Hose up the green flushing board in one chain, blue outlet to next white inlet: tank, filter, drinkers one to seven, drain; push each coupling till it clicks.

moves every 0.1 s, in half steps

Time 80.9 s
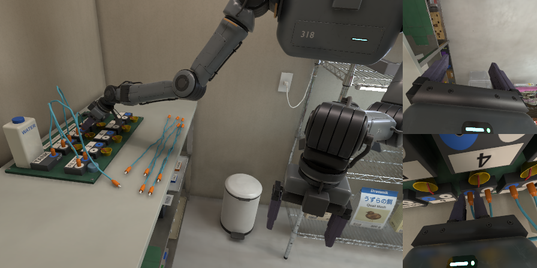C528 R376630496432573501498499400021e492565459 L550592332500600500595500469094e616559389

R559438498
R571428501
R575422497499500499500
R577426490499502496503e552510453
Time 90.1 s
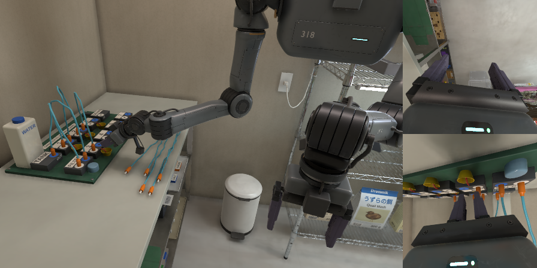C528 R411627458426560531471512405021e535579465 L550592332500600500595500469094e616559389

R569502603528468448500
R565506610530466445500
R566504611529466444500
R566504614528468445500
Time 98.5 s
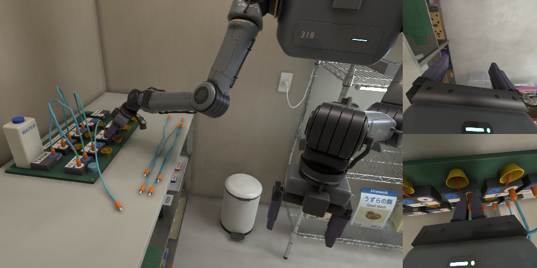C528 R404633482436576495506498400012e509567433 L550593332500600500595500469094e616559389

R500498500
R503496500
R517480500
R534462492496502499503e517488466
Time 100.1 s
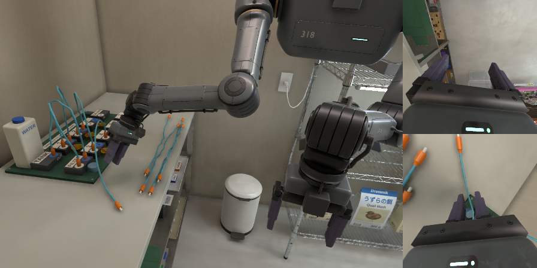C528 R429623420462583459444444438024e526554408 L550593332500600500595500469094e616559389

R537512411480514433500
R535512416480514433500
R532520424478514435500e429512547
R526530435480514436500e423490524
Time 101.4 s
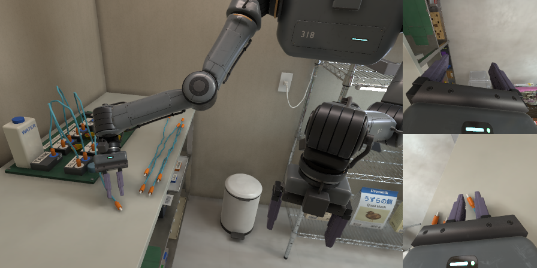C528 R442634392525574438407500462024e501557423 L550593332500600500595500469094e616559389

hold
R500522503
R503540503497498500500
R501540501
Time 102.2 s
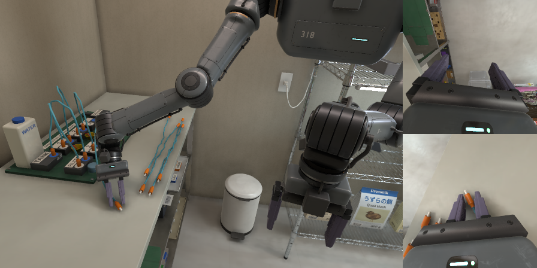C528 R442643392526573437408500462024e496555424 L550593332500600500595500469094e616559389

R501500501500500500476
hold
R500500500
hold
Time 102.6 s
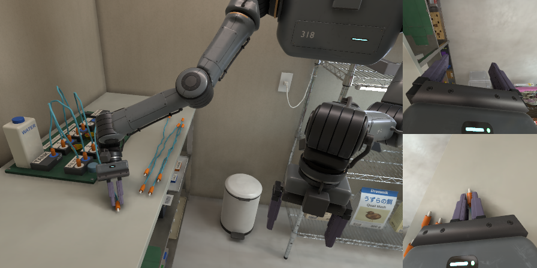C528 R442643392526573437408500462013e497555424 L550593332500600500595500469094e616559389

hold
hold
hold
hold
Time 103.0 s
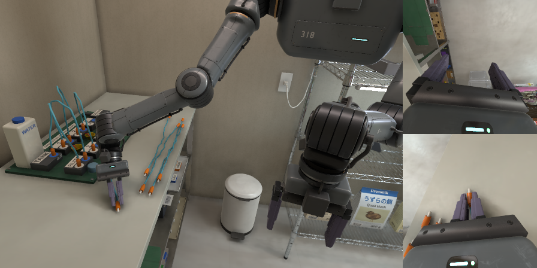C528 R442643392526573437408500462012e497555424 L550593332500600500595500469094e616559389

hold
R497476506507498510500
R493452515514496523500
R483446534522492537500
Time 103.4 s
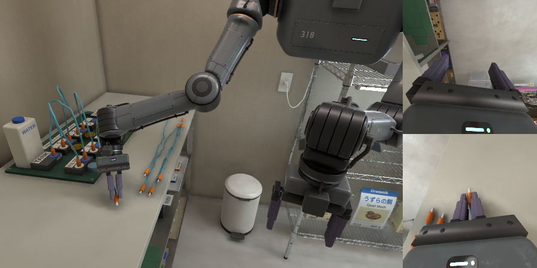C528 R440636395518581443409492459012e503557421 L550592332500600500595500469094e616559389

R472452560529488550500
R462462581535486558500
R456474593537484561500
R450478601540484561500
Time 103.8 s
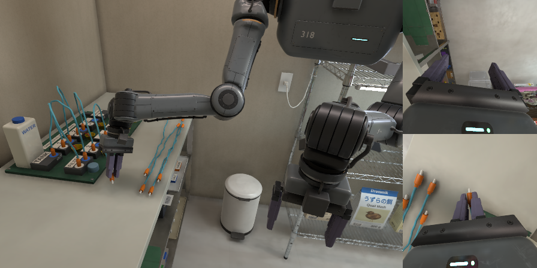C528 R433629410489592463421469447012e520564421 L550593332500600500595500469094e616559389

R449476608542484560500
R449474617547482554500
R449472622553482549500
R450470624557482539500e525528546
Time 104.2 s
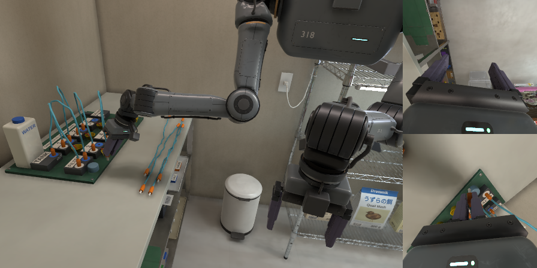C528 R421623438452587495447466422012e532567424 L550593332500600500595500469094e616559389

R450470624559482529500e508530557
R446482617558482525500
R442498604555484522500
R444524577544488516500
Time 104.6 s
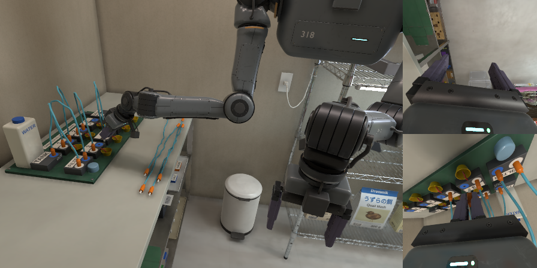C528 R409621461436574522461494408012e531573437 L550593332500600500595500469094e616559389

R448538550531492512500
R463534528517496509500
R479526512508498506500
R490516504504498501500
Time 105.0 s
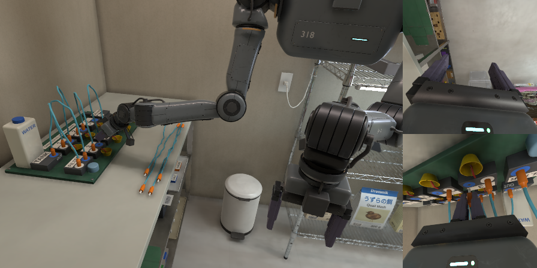C528 R402627467432567529464503407012e526575443 L550593332500600500595500469094e616559389

R496508501
R497502500
hold
hold
hold
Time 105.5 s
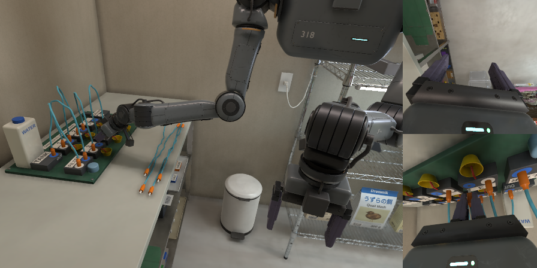C528 R401628467432567529465504407012e525575444 L550593332500600500595500469094e616559389

hold
hold
R500506500
R499510499
R501516499
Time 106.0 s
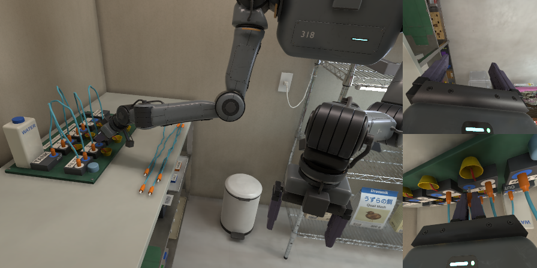C528 R401629467432567529465504407012e525575444 L550593332500600500595500469094e616559389

R504520499500500497500
R510524499499500496500
R514530497499500493500
R518538499497500491500
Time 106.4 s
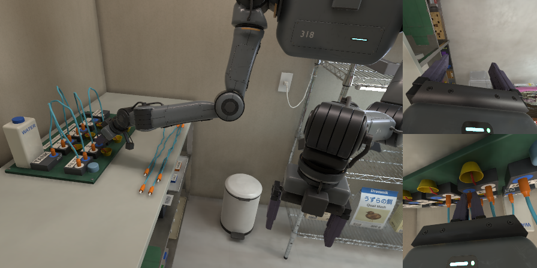C528 R401631467432567529465504407012e525575444 L550592332500600500595500469094e616559389

R521540499
R525544498497500489500
R525548498497500486500
R525548498
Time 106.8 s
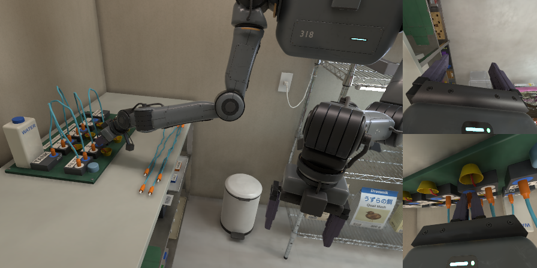C528 R401632466431566529464504407012e526575444 L549593332500600500595500469094e616559389

hold
hold
hold
hold
hold
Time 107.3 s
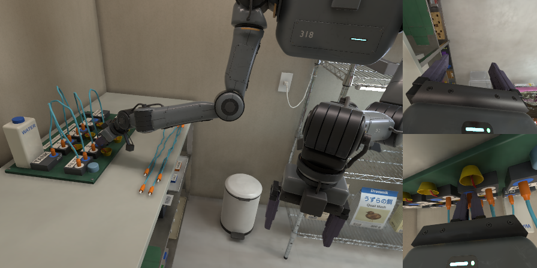C528 R401633466431567529464504407012e526575444 L549593332500600500595500469094e616559389

R527546496
R530548496496500484500
hold
hold
hold
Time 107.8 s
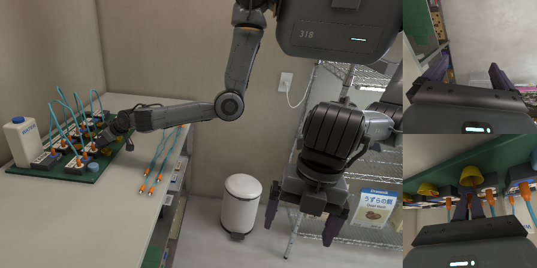C528 R401633466432567529464504407012e526575444 L549592332500600500595500469094e616559389

R514524497499500493500
R503504500500500497510
R500500500501500499509
hold
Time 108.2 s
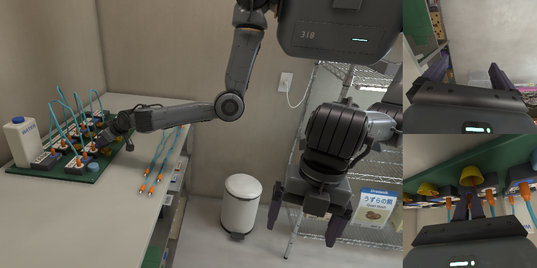C528 R401633466431567529464505407018e525575444 L550593332500600500595500469094e616559389

hold
R504496499
R521482490497502500500
R543470481490504498500
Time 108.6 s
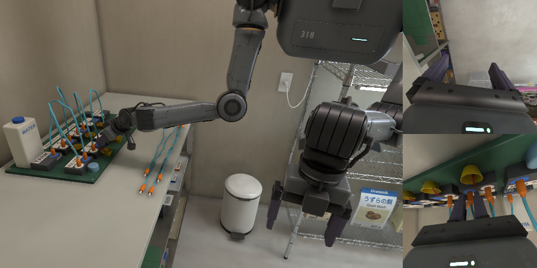C528 R405630465432567529464503407021e527575444 L550592332500600500595500469094e616559389

R563468470470512495500
R573474463451520492500
R568488461438524491500e543480444
R563500464432526488500e528476440
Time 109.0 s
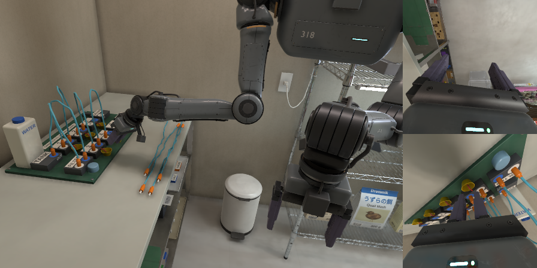C528 R420626457440579509449471419021e538572434 L550592332500600500595500469094e616559389

R558504465434528483500e512472438
R557504467437528481500
R558504465437528475500
R558504465440528469500
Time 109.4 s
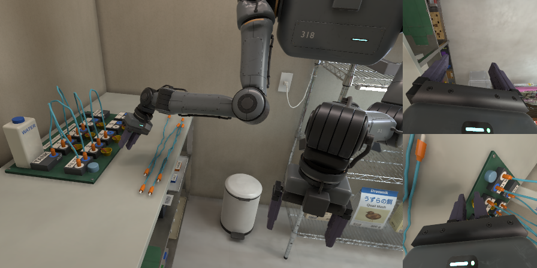C528 R433626450453586480428449452021e538565420 L550592332500600500595500469094e616559389

R557504467444526462500
R557502467447524457500
R557500470448522453500
R557502470450522451500
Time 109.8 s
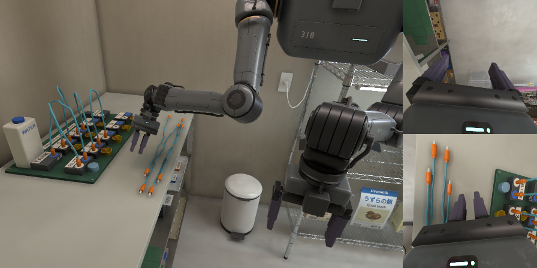C528 R446626442475584452408465486021e531562416 L550592332500600500595500469094e616559389

R551512472450522451500
R544522474451520453500
R527530482461516463500
R513532493474510473500
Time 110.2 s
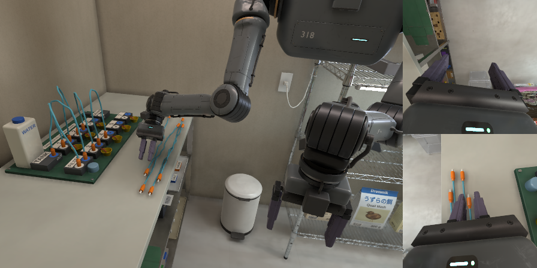C528 R454631438490571430401491506021e523564420 L550592332500600500595500469094e616559389

R506524497485506484500
R501512499493504493500
R501506499
R500502500
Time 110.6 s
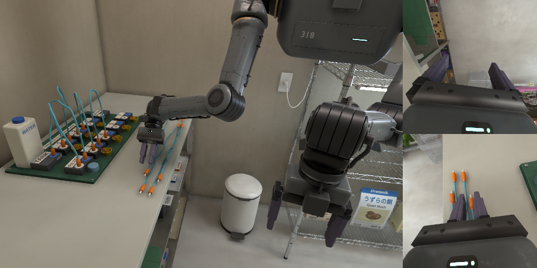C528 R455634437493566425400500509021e519564422 L550592332500600500595500469094e616559389

hold
hold
hold
R500518500501498499500
R500532500504498499500
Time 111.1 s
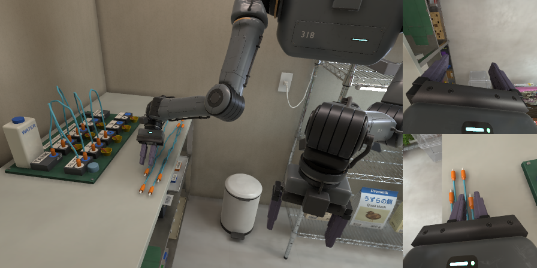C528 R454636437494567426400500509021e519565423 L550592332500600500595500469094e616559389

R500534503
R500528500
R494516500
R489506500
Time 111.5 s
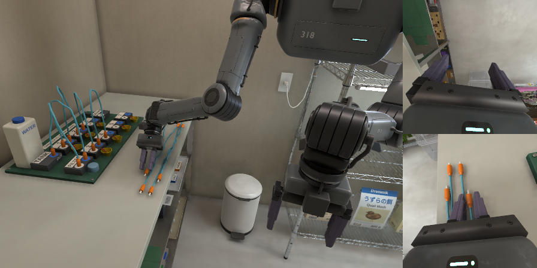C528 R454641437494568427400500508021e517565424 L550593332500600500595500469094e616559389

R487502501
R489500503
R496504501
R500508500
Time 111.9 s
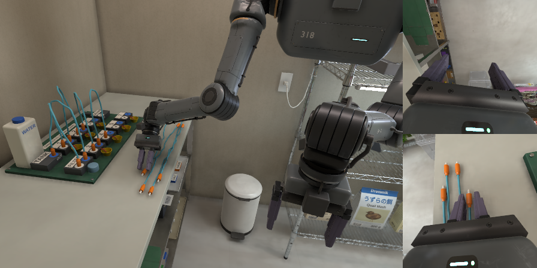C528 R452642437494568427400500508021e515565425 L550593332500600500595500469094e616559389

hold
hold
R500500500
hold
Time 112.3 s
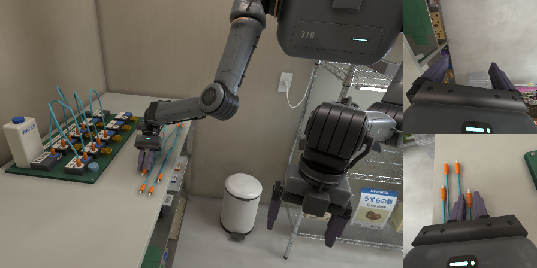C528 R452643437494568427400500508021e515565425 L550593332500600500595500469094e616559389

hold
hold
R500500500500500500479
hold
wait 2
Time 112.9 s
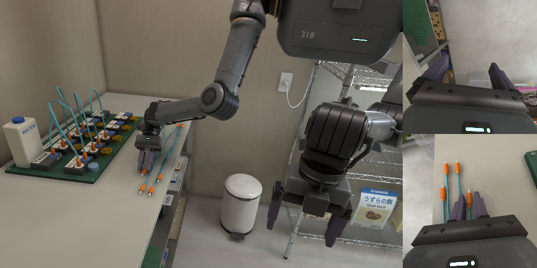C528 R452643437494568427400500508017e515565425 L550593332500600500595500469094e616559389

hold
hold
hold
hold
R499476504510494504500
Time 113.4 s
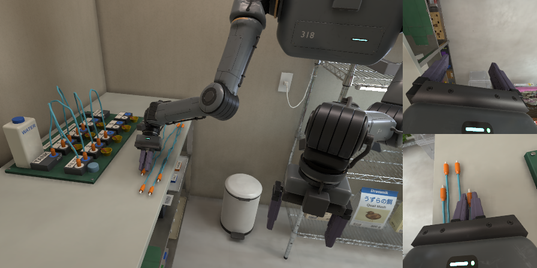C528 R452642438494568427400500508012e515565425 L550593332500600500595500469094e616559389

R494450511521486513500
R483444531534476520500
R465450553545466526500
R451460570552462530500
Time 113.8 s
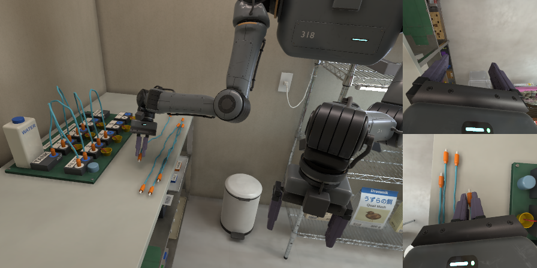C528 R446631446494586449403484484012e526569429 L550593332500600500595500469094e616559389

R447472577552462533500
R444478580553462535500
R441478580555460533500
R438474580555460533500
